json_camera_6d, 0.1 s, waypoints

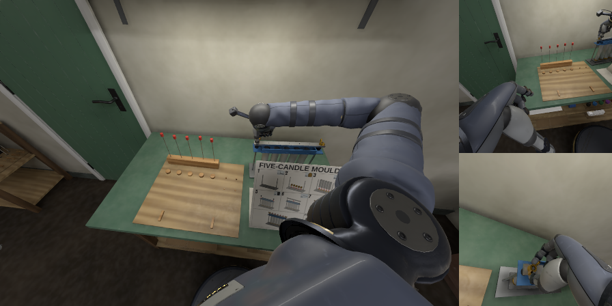R 127 -58 686, -1 68 74, 45 -66 61, 5, tips 11 34 124, 16 62 124, 6 44 66, -10 42 59, -21 40 53. L -480 238 273, 49 56 66, 9 73 -68, 72, tips 15 12 123, 16 -105 124, 6 -43 74, -10 -40 66, -22 -39 60. Base. Head -35 47. Camera 694, 0 -68 -73
{"right": {"position": [0.127, -0.058, 0.686], "rotation": [-0.895, -0.337, 0.293, 0.446, -0.656, 0.608], "gripper": 0.005, "thumb": [0.011, 0.034, 0.124], "index": [0.016, 0.062, 0.124], "middle": [0.006, 0.044, 0.066], "ring": [-0.010, 0.042, 0.059], "little": [-0.021, 0.040, 0.053]}, "left": {"position": [-0.480, 0.238, 0.273], "rotation": [0.865, -0.394, -0.310, 0.088, 0.728, -0.680], "gripper": 0.072, "thumb": [0.015, 0.012, 0.123], "index": [0.016, -0.105, 0.124], "middle": [0.006, -0.043, 0.074], "ring": [-0.010, -0.040, 0.066], "little": [-0.022, -0.039, 0.060]}, "base": [0.000, 0.000, 0.000], "head": [-0.609, 0.820]}

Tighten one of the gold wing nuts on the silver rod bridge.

{"right": {"position": [0.127, -0.058, 0.687], "rotation": [-0.818, -0.423, 0.390, 0.575, -0.597, 0.559], "gripper": 0.002, "thumb": [0.015, 0.035, 0.123], "index": [0.015, 0.062, 0.124], "middle": [0.006, 0.044, 0.068], "ring": [-0.010, 0.042, 0.058], "little": [-0.021, 0.040, 0.054]}, "left": {"position": [-0.480, 0.238, 0.273], "rotation": [0.867, -0.396, -0.302, 0.095, 0.726, -0.681], "gripper": 0.071, "thumb": [0.015, 0.012, 0.123], "index": [0.016, -0.106, 0.124], "middle": [0.006, -0.043, 0.074], "ring": [-0.010, -0.040, 0.066], "little": [-0.022, -0.039, 0.060]}, "base": [0.000, 0.000, -0.001], "head": [-0.598, 0.820]}
